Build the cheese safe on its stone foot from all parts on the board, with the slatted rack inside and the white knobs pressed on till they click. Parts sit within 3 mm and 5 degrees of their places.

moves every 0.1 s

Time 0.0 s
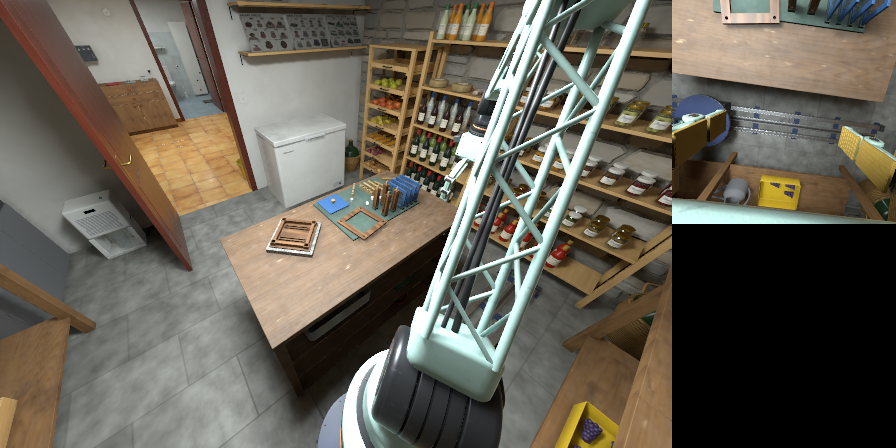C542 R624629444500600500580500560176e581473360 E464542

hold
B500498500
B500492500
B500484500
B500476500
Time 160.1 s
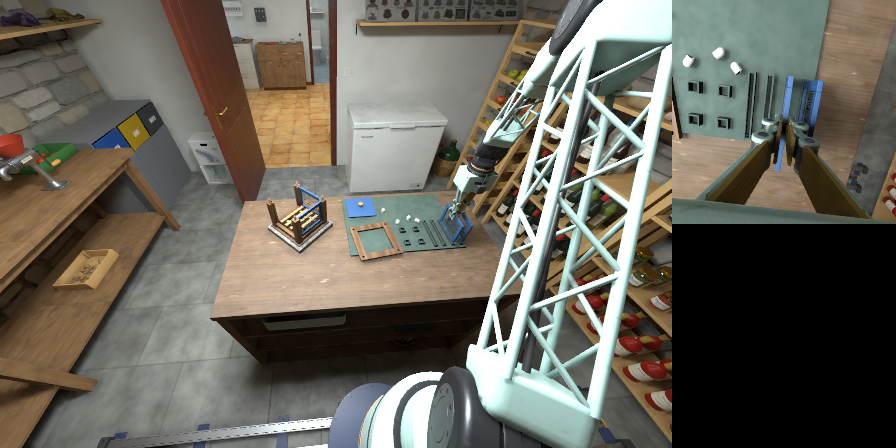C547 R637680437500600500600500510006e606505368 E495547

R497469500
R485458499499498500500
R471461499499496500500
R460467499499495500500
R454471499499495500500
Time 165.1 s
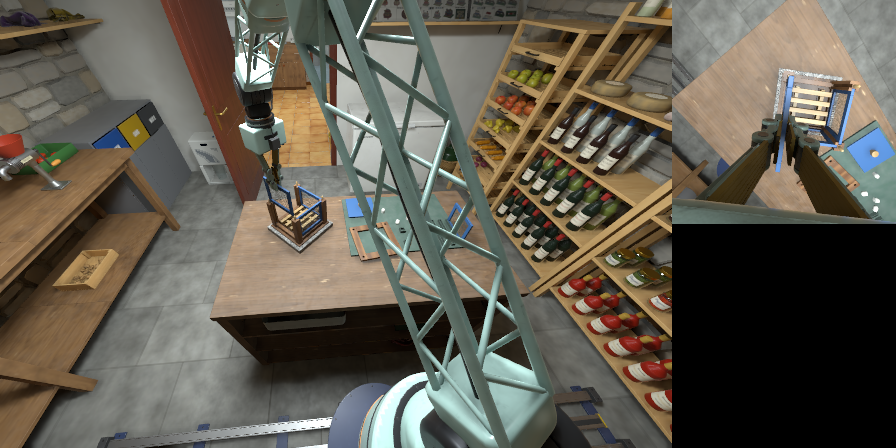C547 R439633430500600500564500577006e491484346 E495547

R500504500
R500505500
R500504500
R500505501
R500505500
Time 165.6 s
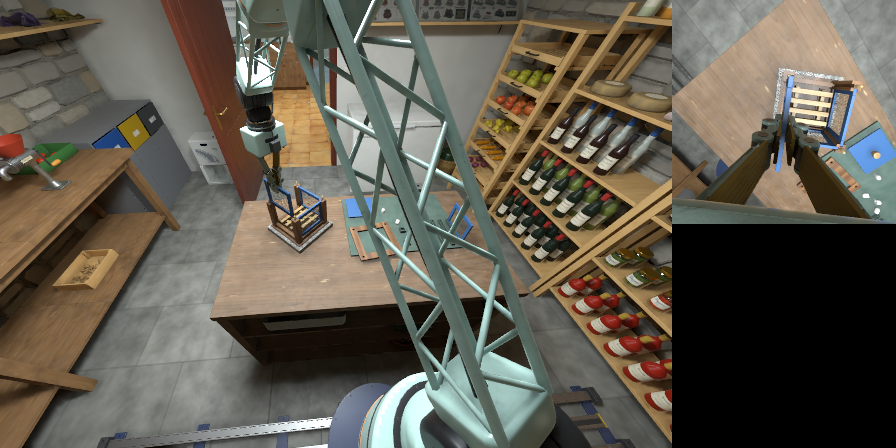C547 R439636431500600500564500577006e490485347 E495547

R500505500
R500505500
R500505500
R500505500
R500505500
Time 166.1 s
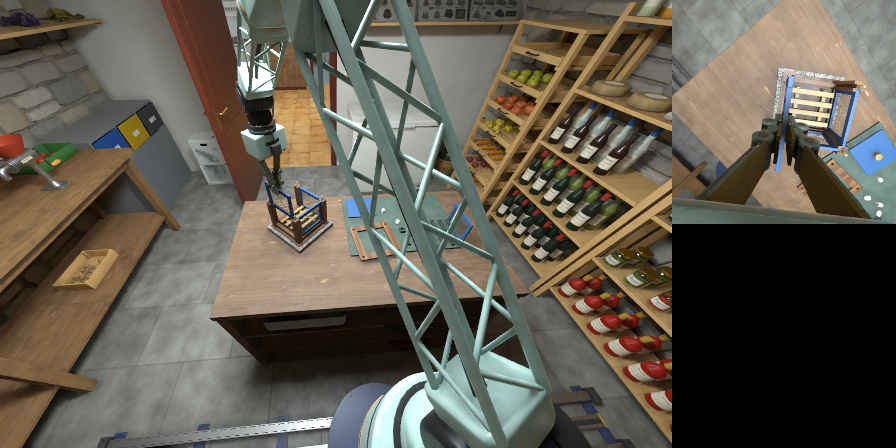C547 R439638431500600500564500577006e490487348 E495547

R500505500
R500505500
hold
hold
hold
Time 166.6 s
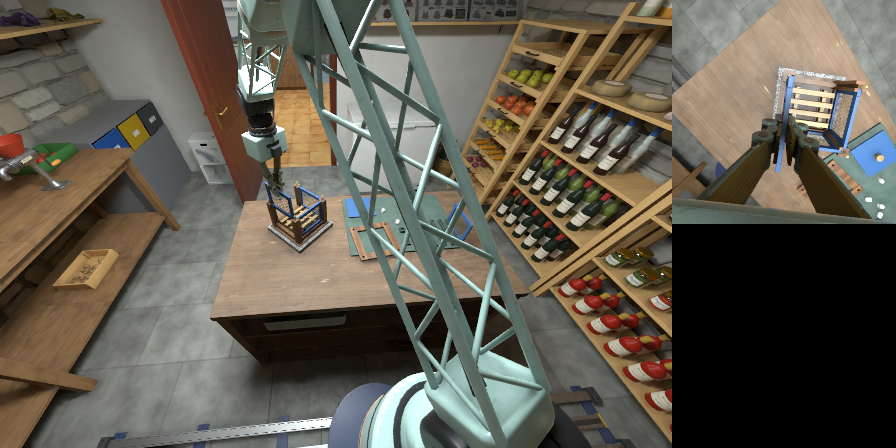C547 R439640431500600500564500577006e489487348 E495547

R500512500
R500525500
R500533500
R500532500
R500532500
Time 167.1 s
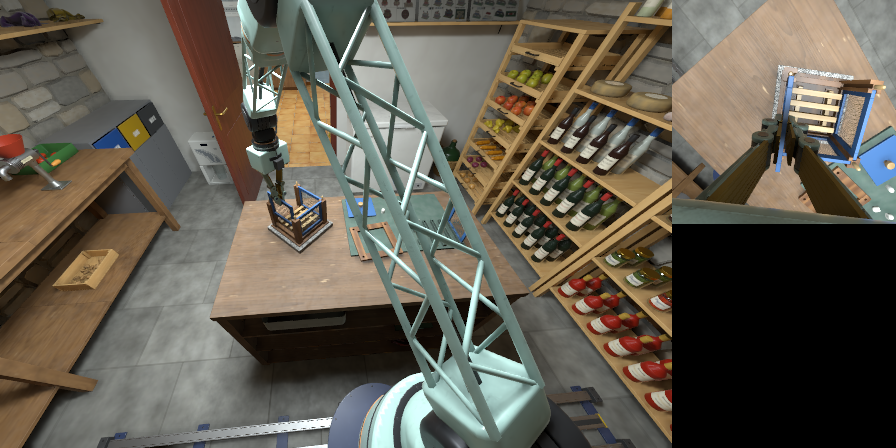C547 R439654431500600500564500577006e487493353 E495547

R500533500
R500532499
R500529500
R500522500
R500514500
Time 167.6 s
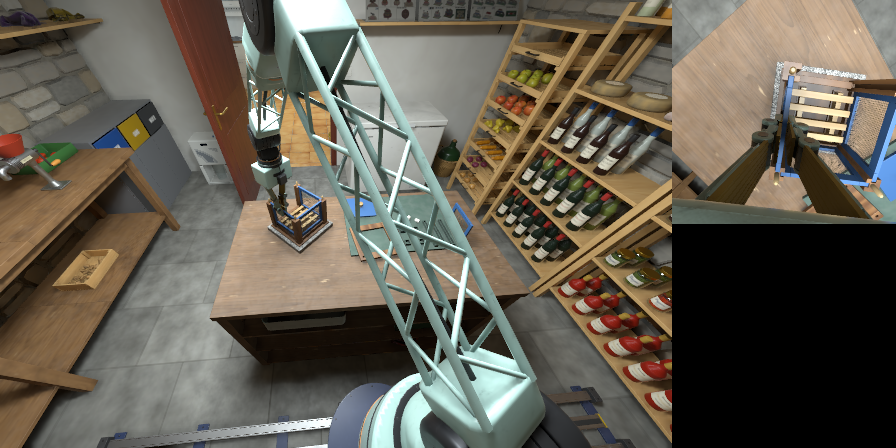C547 R439668430500600500564500577006e483501358 E495547

R500506499
R500502500
hold
hold
R500500500500500500510
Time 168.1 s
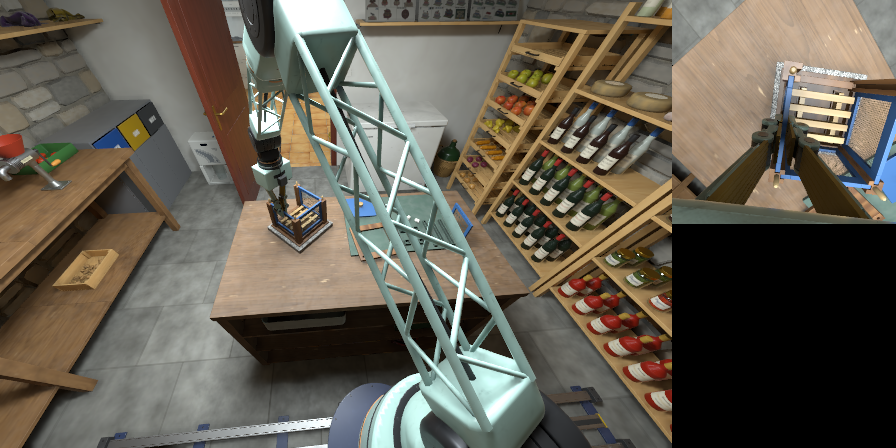C547 R439670431500600500564500577006e483502359 E495547

hold
hold
hold
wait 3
R500485500
R502469500500500500505
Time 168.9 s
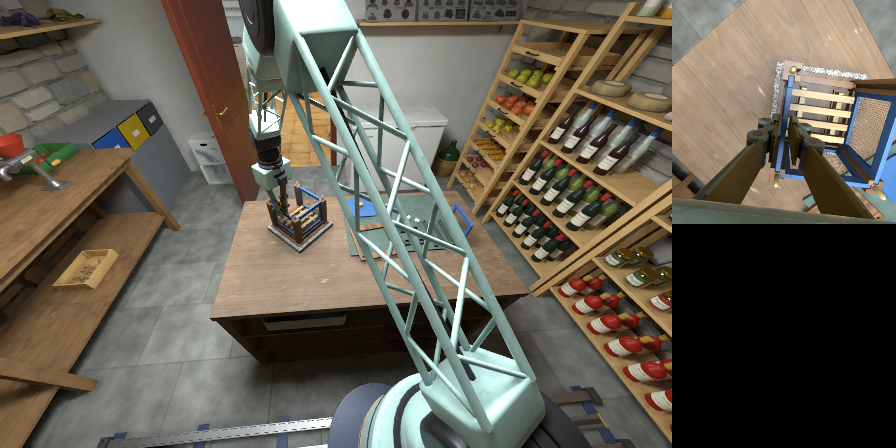C547 R439668430500600500564500577016e484501358 E495547

R511457500500501500500
R522458501500503500500
R536468502500504500500
R547478501499505500500
R553488502499506500500
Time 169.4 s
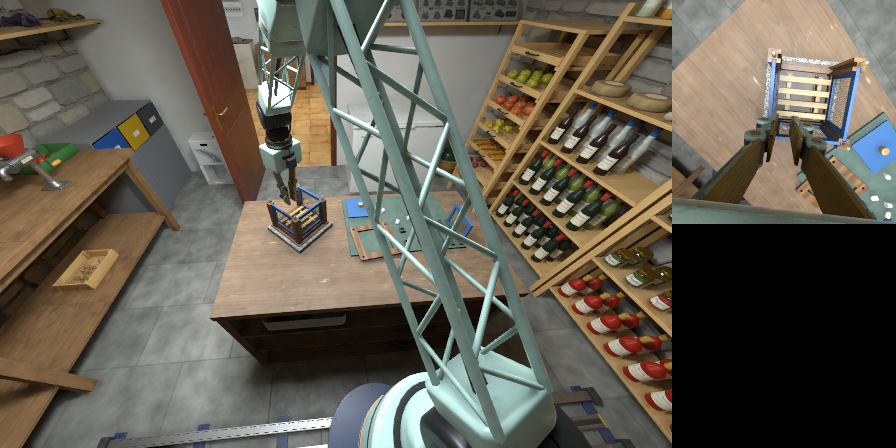C547 R450650431499600502567499574021e496487352 E495547

R555493502499506499500
R555496501499506499500
R555499502499506499500
R555501502499506498500
R555501502499505498500
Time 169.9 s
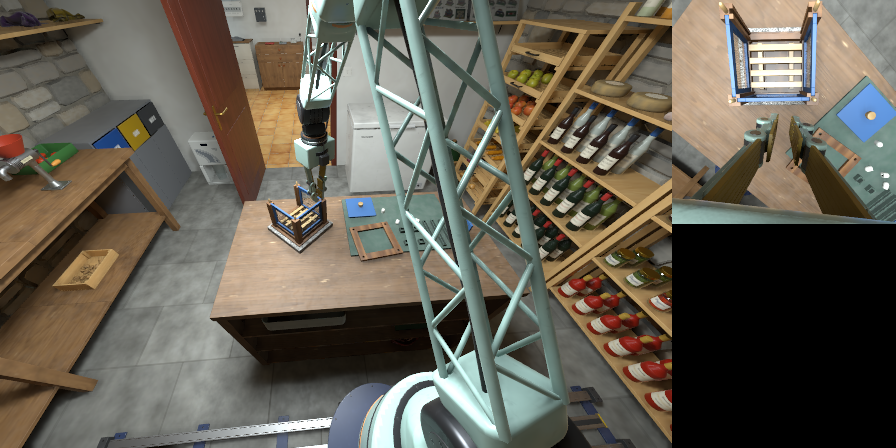C547 R479647432498600501575501566021e513481352 E495547

R554502502500505498500
R555504502500506498500
R555505502500506498500
R555505502499506499500
R554505502500506499500
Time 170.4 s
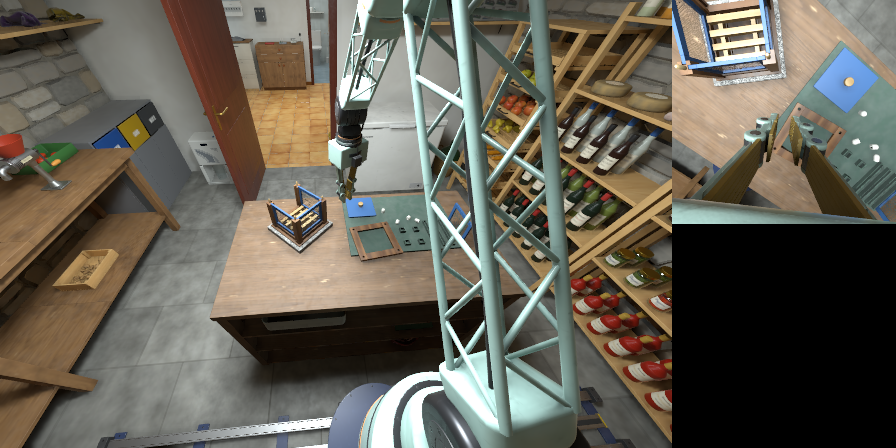C547 R509649433499600501582501558021e529478354 E495547

R554505502500506498500
R554506501500506498500
R554507502500506498500
R554507502500505498500
R554507501500505498500
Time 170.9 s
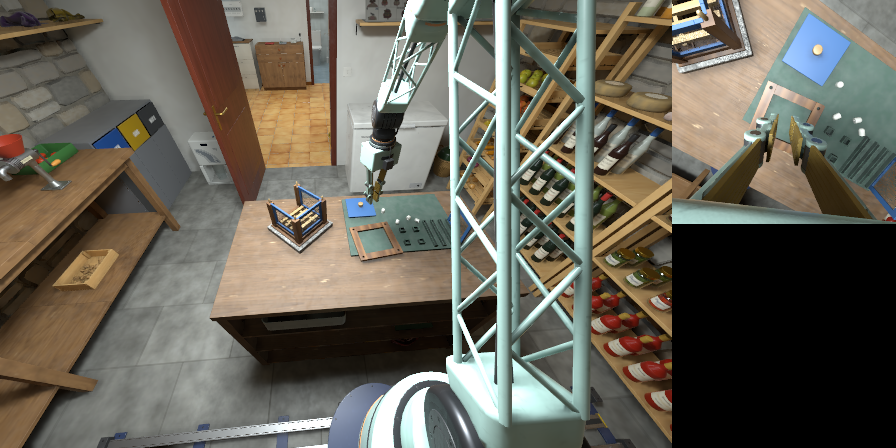C547 R541652434499600500588501548021e546479357 E495547

R554507501500506499500
R554508502500506499500
R554508502500506498500
R554508502500506498500
R554507502500506498500
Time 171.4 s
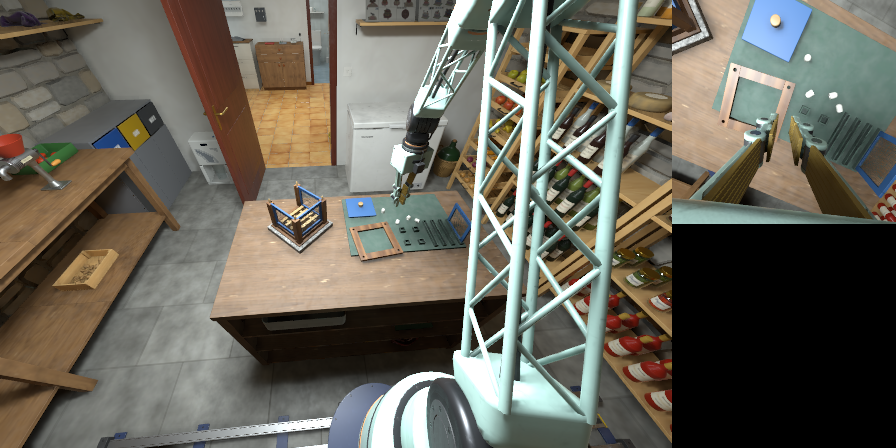C547 R570656435499600500593501538021e563482359 E495547

R554507502500506498500
R554507502500506498500
R554508502500505498500
R554507502501505498500
R554508501501506499500
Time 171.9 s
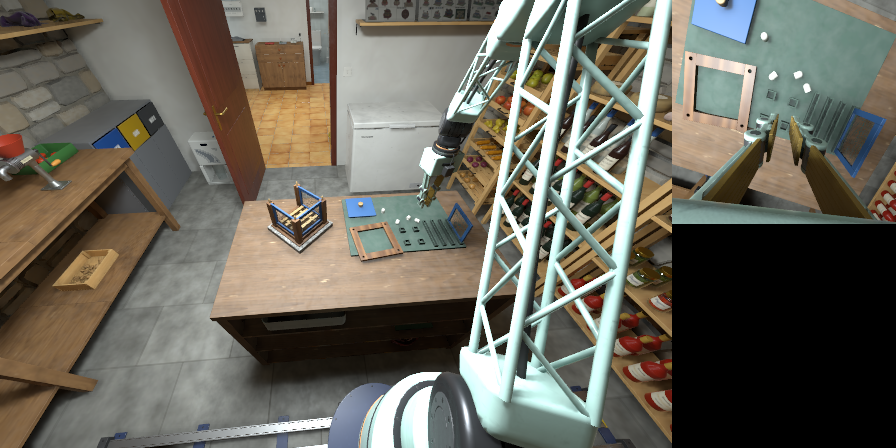C547 R599660436499600500596501528021e580487361 E495547

R554507502500506499500
R554508502500506498500
R554507502500506498500
R554507501501506498500
R554508503501506498500
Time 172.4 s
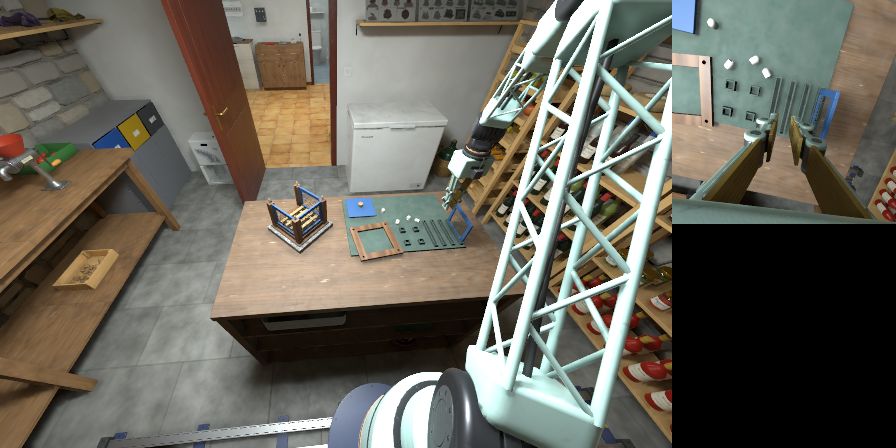C547 R628664437499600500599501517021e598494362 E495547

R551508502501505498500
R543506502500504498500
R533504501500504498500
R517502501
R505501501
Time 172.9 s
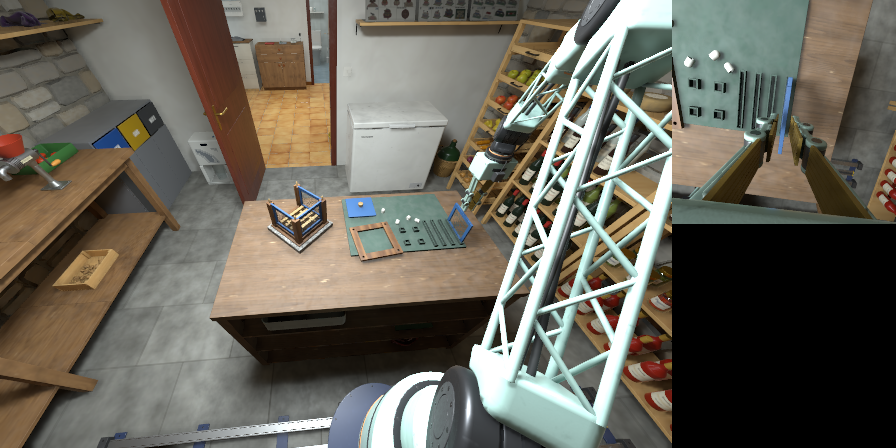C547 R648667438499600499600501510021e610501363 E495547

R499500500
R499500500
R500502500
R499515501
R499529501
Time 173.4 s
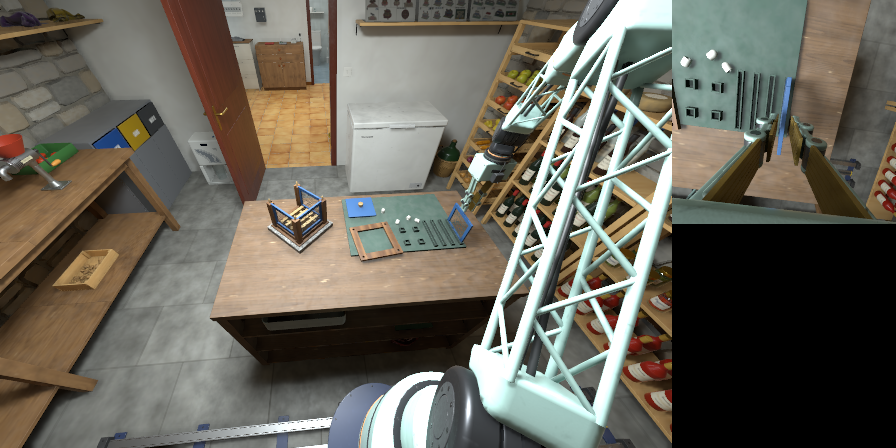C547 R648669438501600500600499510021e610502364 E495547

R500533500
R500526500
R500514500501500500500
hold
hold
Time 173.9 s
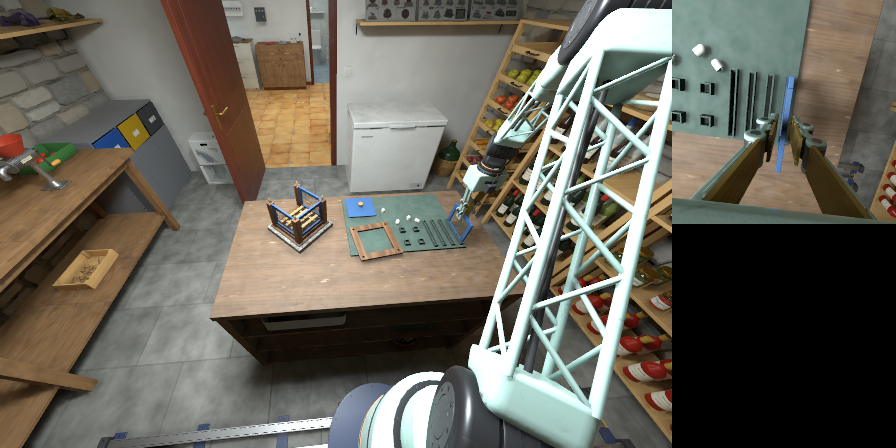C547 R648681438500600500600500510021e612508368 E495547

R500498500501500500479
R500500500
R500500500500500500500
hold
hold
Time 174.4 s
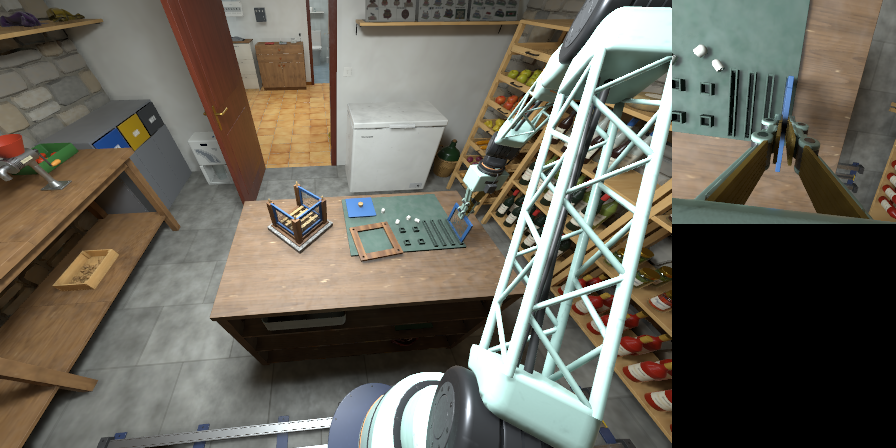C547 R648680438500600500600500510006e612508367 E495547

hold
hold
hold
R500485500
R498469500
R488456500500501500500
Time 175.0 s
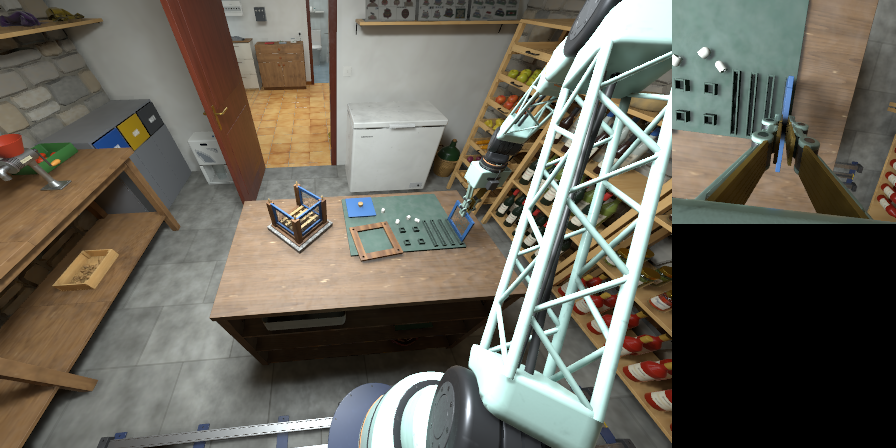C547 R647674438500600501600499510006e610504365 E495547

R476457502499503500500
R464462504498504500500
R456468506499504500500
R452475506499505501500
R450478505499505501500
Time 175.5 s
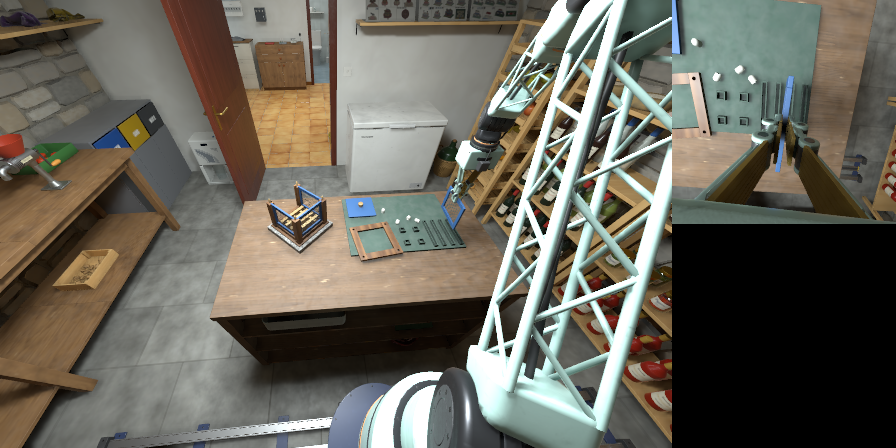C547 R629655440502600501600498502006e596490359 E495547

R449480506499505501500
R448481506499505501500
R447483506500506502500
R448485506500506502500
R448485506500506502500
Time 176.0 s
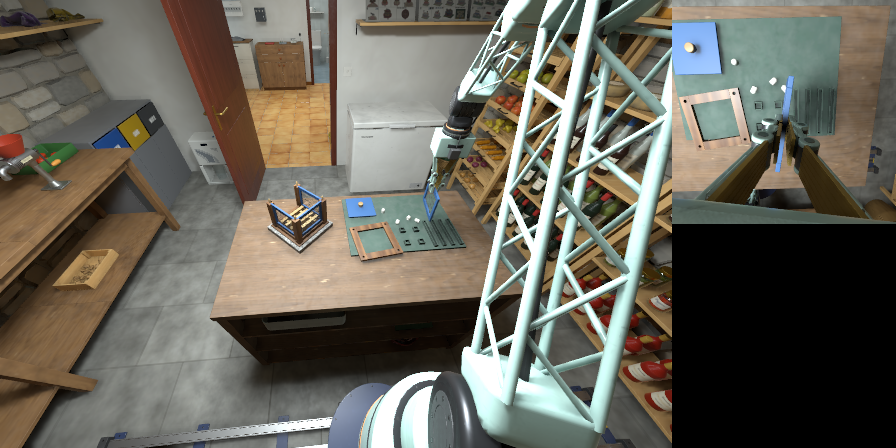C547 R601645443502600501600498492006e578482357 E495547

R447487506500505502500
R447487506499505501500
R447487506499505501500
R447489506500506501500
R447489506500506502500
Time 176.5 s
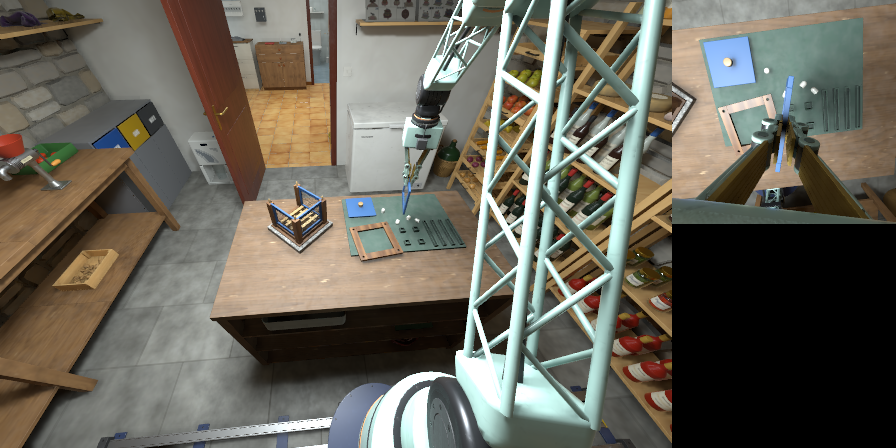C547 R576639446502600500599498483006e562478356 E495547

R446489506500506502500
R446489507500505502500
R447489507500505501500
R447489506500506501500
R447491506500506501500
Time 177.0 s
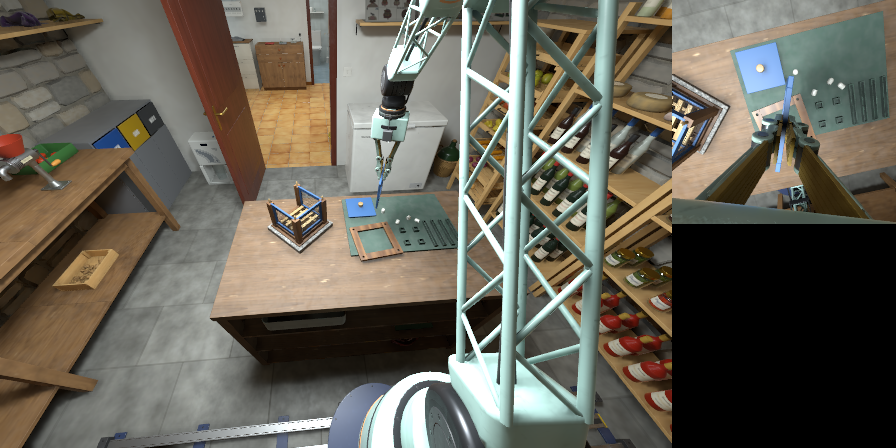C547 R544632449502600500596498471006e547477355 E495547

R446491506500505502500
R447491506500505502500
R447491506501506501500
R446491506501506501500
R446492506500505501500
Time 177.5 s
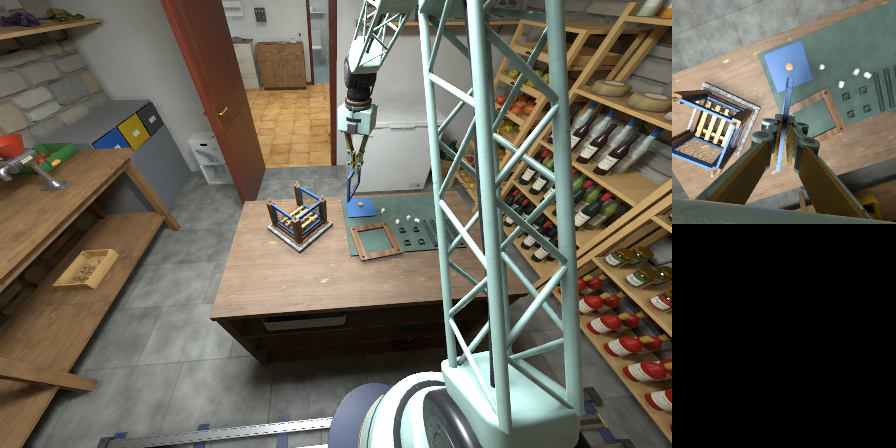C547 R518628452502600500592498462006e531479355 E495547

R447492506500505502500
R447493507500506502500
R447493506501506502500
R446494506501505501500
R446494505500505501500
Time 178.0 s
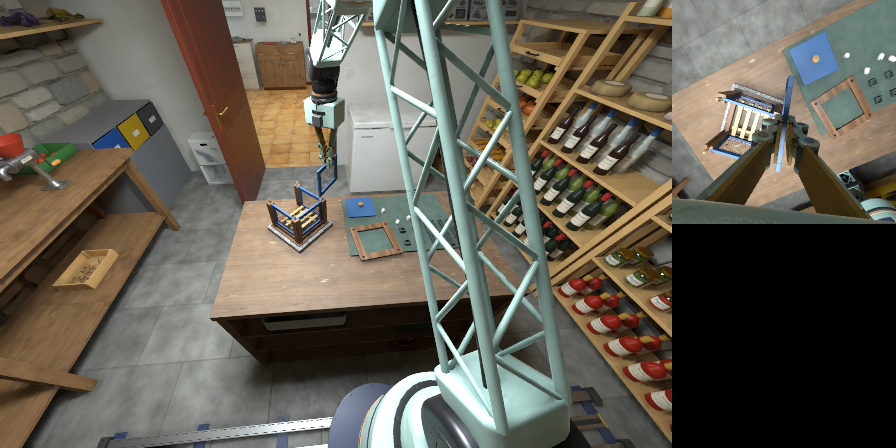C547 R487623455502600500588498452006e517483356 E495547

R446495506500506501500
R446496507501506501500
R446497506501506502500
R445499506501505502500
R446502507501505502500
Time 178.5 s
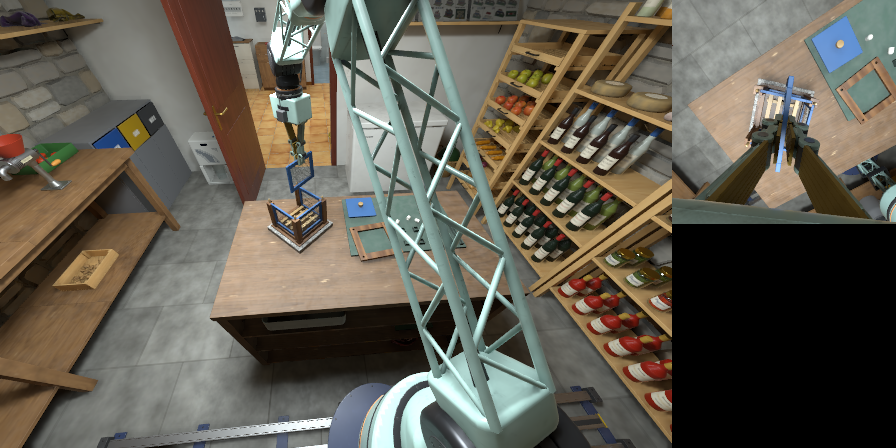C547 R458621458502600499582498442006e501492359 E495547

R447507506501506501500
R451512506501505501500
R466520504501503501500
R483523502501502502500
R495516501
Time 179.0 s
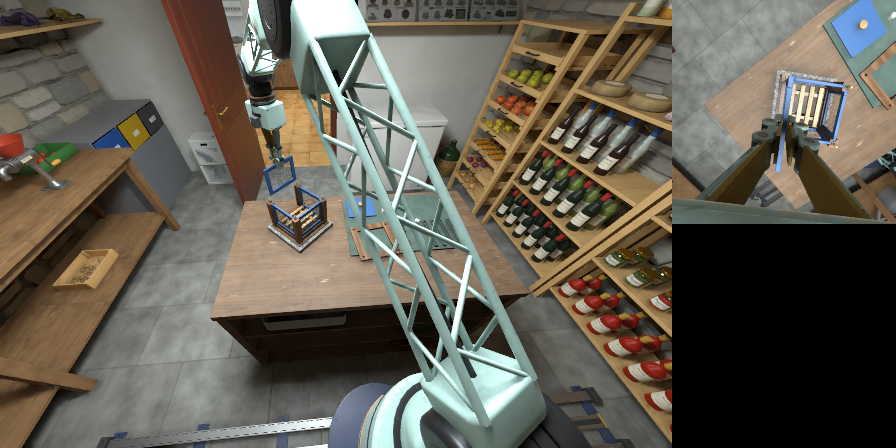C547 R437627460503600499577498437006e488504363 E495547

R500505500
hold
R501499500500500500500
hold
R500501500
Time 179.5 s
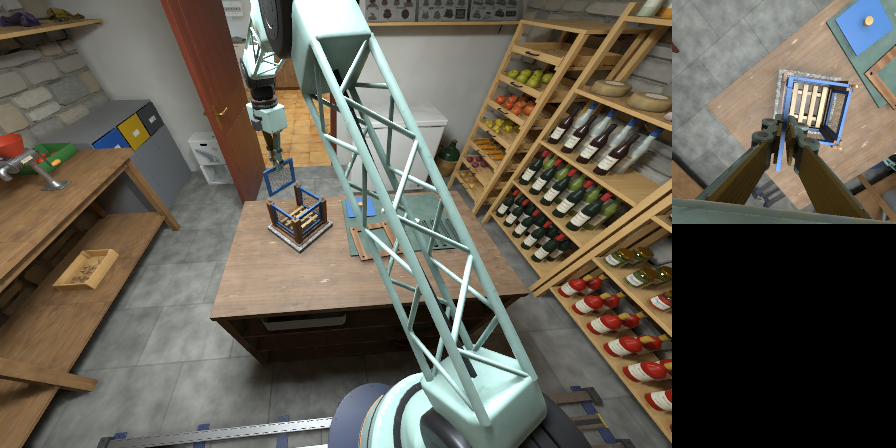C547 R436630460500600500577500436006e489504363 E495547

R500503500
R500504500
R500505500
R500504500
R500505500
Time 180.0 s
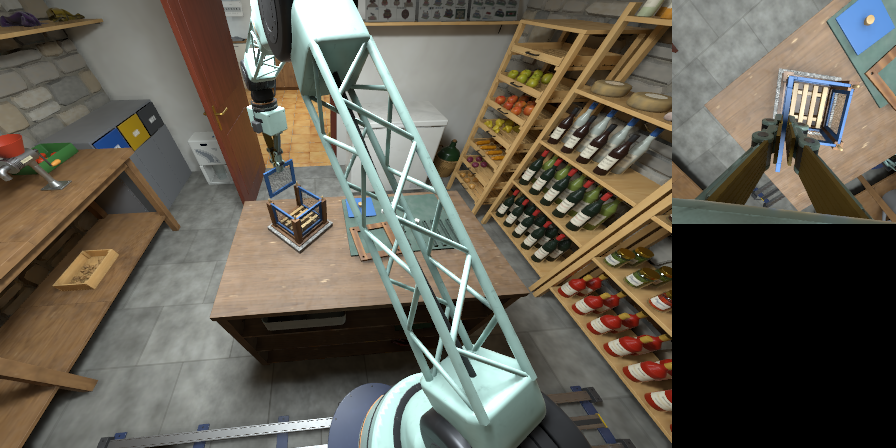C547 R436632460501600500577500436006e488504364 E495547

R500505500
R500505500
R500505499
R500505499
R500505500
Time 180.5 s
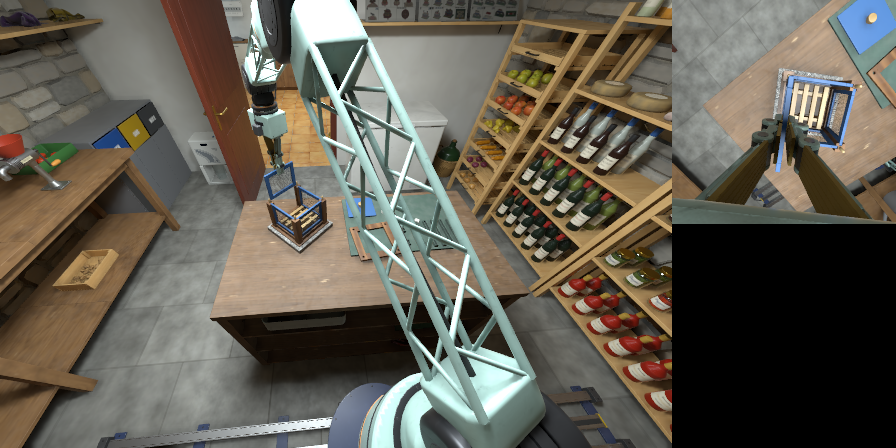C547 R436634460501600500577500436006e488505364 E495547

R500505500
R500505500
R500505500
R500505500
R500505500
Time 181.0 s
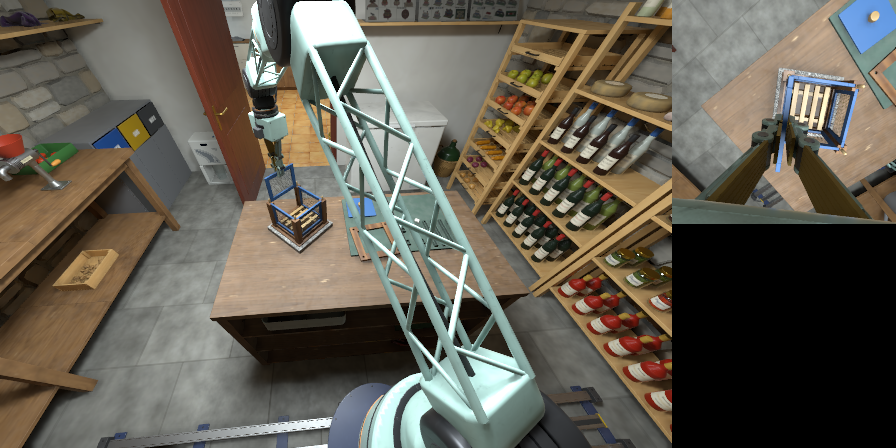C547 R436637460501600500577500436006e488506365 E495547

R500505500
R500505500
R500505500
hold
hold
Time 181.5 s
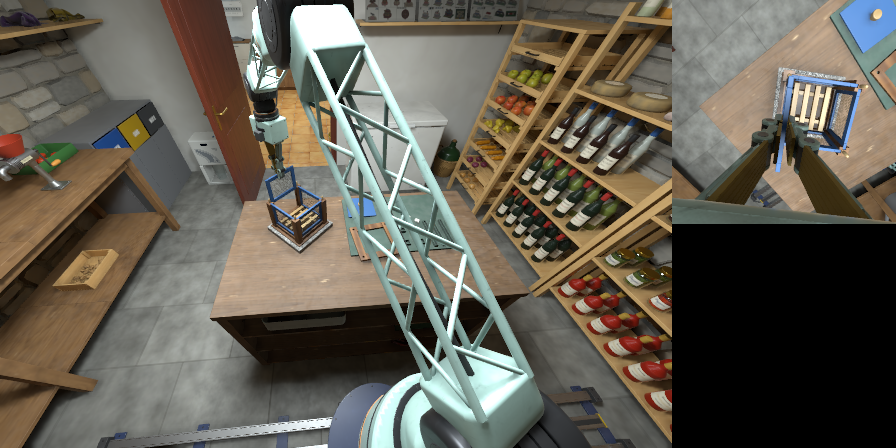C547 R436640460501600500577500436006e487507365 E495547

hold
hold
R500512500
R500524500
R500533501
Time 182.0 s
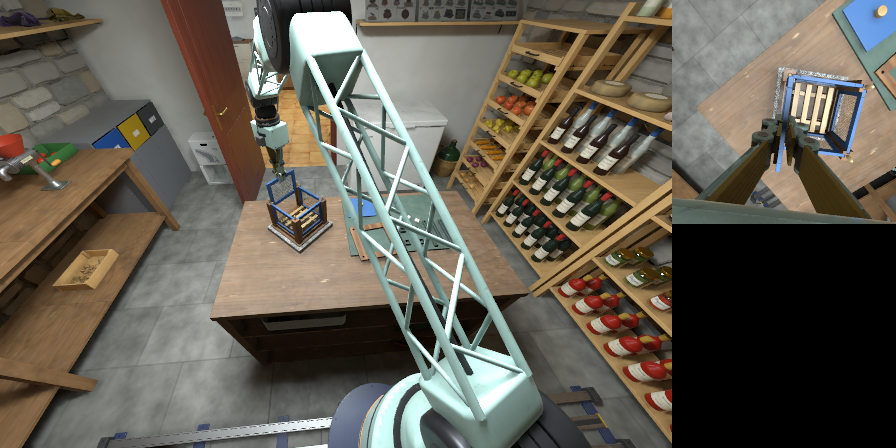C547 R436646460501600500577499436006e487509366 E495547

R500533500
R500534500
R500533499
R500531499
R500529500
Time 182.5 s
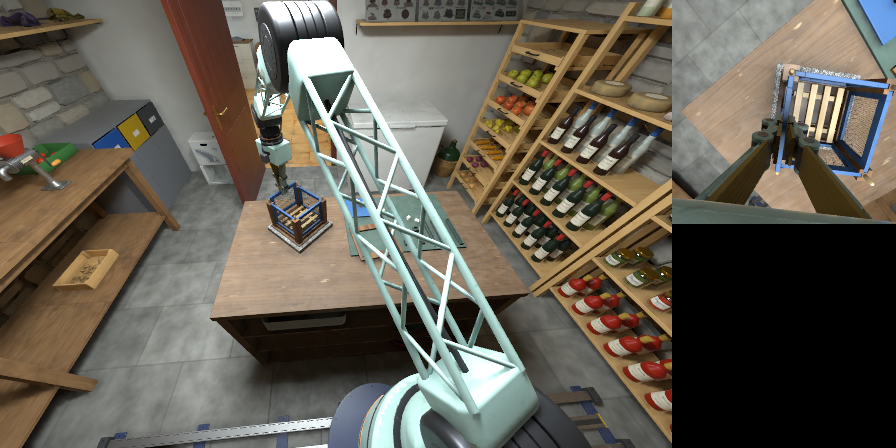C547 R436664460501600500577499436006e484518371 E495547

R500522500
R501515500
R500506500
R500501500
hold
hold
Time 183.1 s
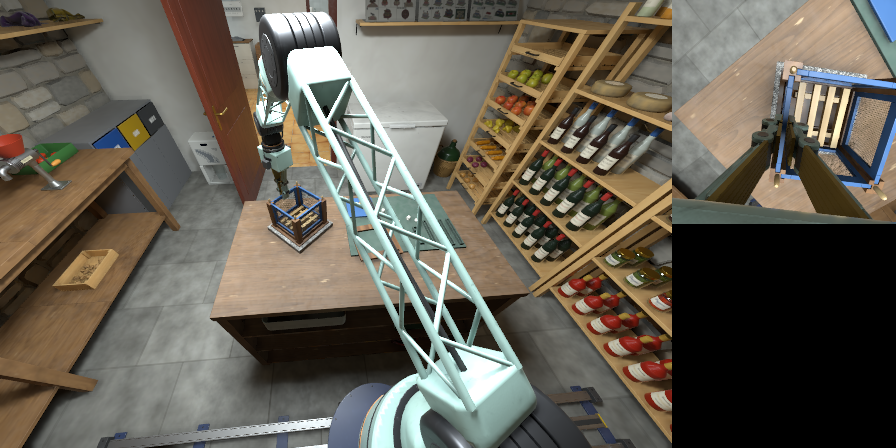C547 R436669460501600500577500436006e483521373 E495547

R500500500500500500510
hold
hold
hold
hold
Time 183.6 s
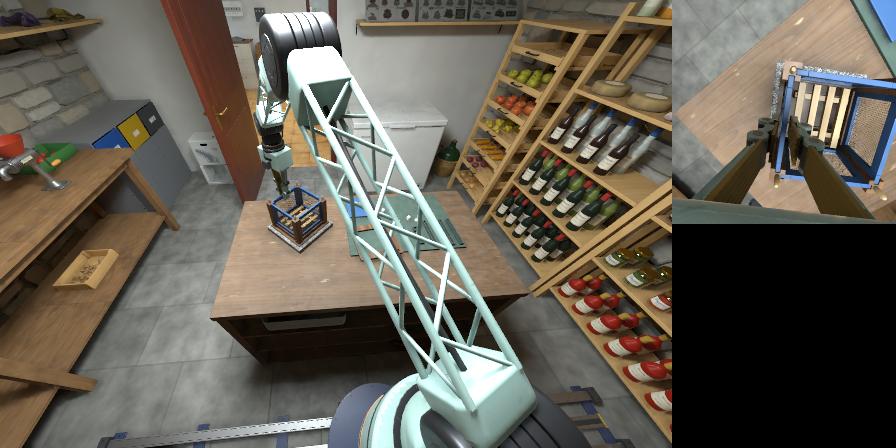C547 R436669460501600500577500436016e483521373 E495547

hold
R500483500
R502466500500500500534
R509453498500501500500
R519455497499503500500
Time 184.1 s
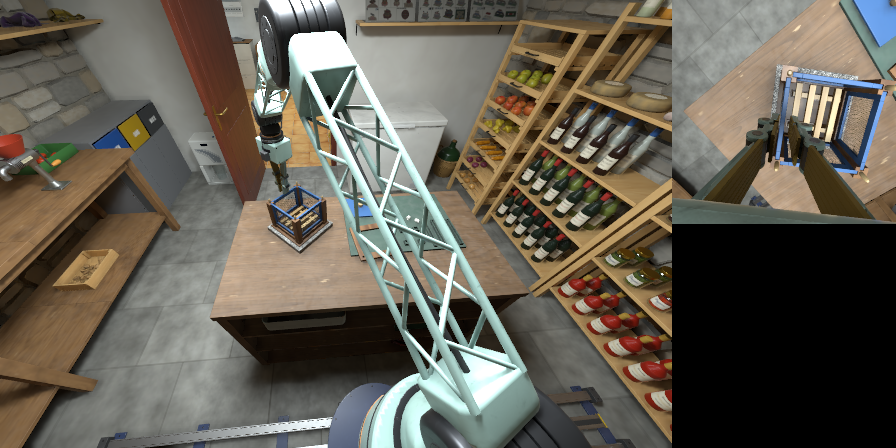C547 R437660460500600501577500436018e486514370 E495547

R534465495499506500500
R546475493499509500500
R554488492499510500500
R556495491499510499500
R556500491499510499500
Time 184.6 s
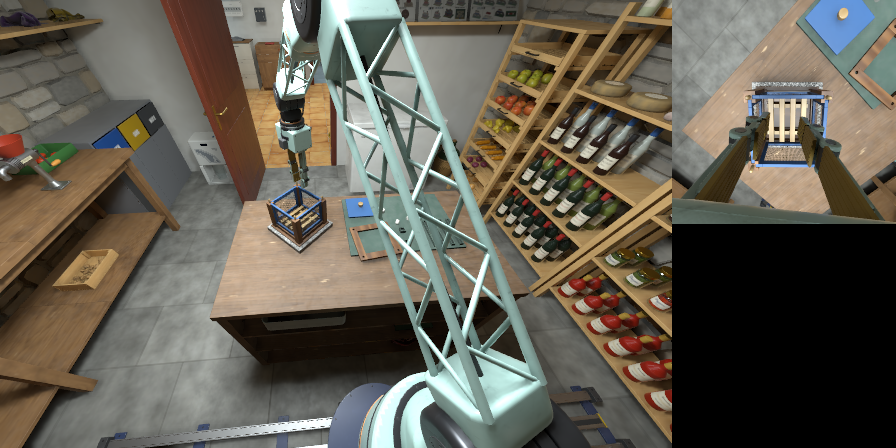C547 R461646456500600501566501425050e501498364 E495547

R555503491499510499500
R556507491498510499500
R556508491498510499500
R555510492499509499500
R555511491499509498500
